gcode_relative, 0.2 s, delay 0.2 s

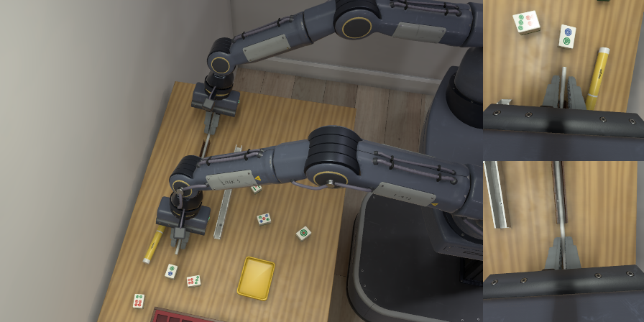R 700 -9 817, 15 34 -93, 99 0 16, 6. L 701 304 818, 15 34 -93, 99 0 16, 13. Camera 422 675 2019, 13 -45 -89, -98 -20 -4

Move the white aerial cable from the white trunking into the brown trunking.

T1 G91 G1 X-0.3 Y0.5 Z2.8 A0.0 B0.0 C0.0 S20.6
T2 G91 G1 X0.1 Y0.0 Z3.0
